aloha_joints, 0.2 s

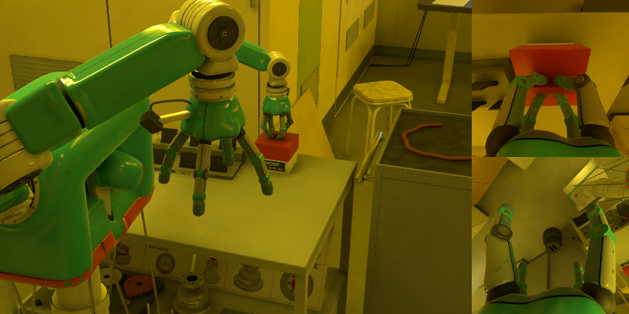R joints 123 73 -86 86 -57 111 132, 417 -314 1355, 0 0 -100, -1 100 0, 126, tips 0 -73 123, 72 0 123, 0 72 123, -72 0 123. L joints 14 104 -46 74 -65 63 14, 287 722 981, 1 1 -100, 78 63 1, 18, tips 0 16 121, 16 0 122, 0 -15 122, -14 0 122. Torso joints 530. Base. Camera 664 -1104 1777, -24 87 -42, 97 26 -1
[0.246, 1.813, -0.804, 1.298, -1.143, 1.106, 0.252, 0.14, 0.000, 0.016, 0.121, 0.016, 0.000, 0.122, 0.000, -0.015, 0.122, -0.014, 0.000, 0.122, 2.142, 1.274, -1.496, 1.498, -0.996, 1.932, 2.307, 1.00, 0.000, -0.073, 0.123, 0.072, 0.000, 0.123, 0.000, 0.072, 0.123, -0.072, 0.000, 0.123, 0.530, 0.000, 0.000, 0.000]

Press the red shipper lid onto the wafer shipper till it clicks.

[0.241, 1.816, -0.806, 1.303, -1.134, 1.102, 0.248, 0.02, 0.000, -0.002, 0.111, -0.014, 0.000, 0.102, 0.000, 0.013, 0.103, 0.014, 0.000, 0.102, 2.143, 1.272, -1.495, 1.496, -0.996, 1.934, 2.307, 1.00, 0.000, -0.073, 0.123, 0.072, 0.000, 0.123, 0.000, 0.072, 0.123, -0.072, 0.000, 0.123, 0.529, 0.000, 0.000, 0.000]
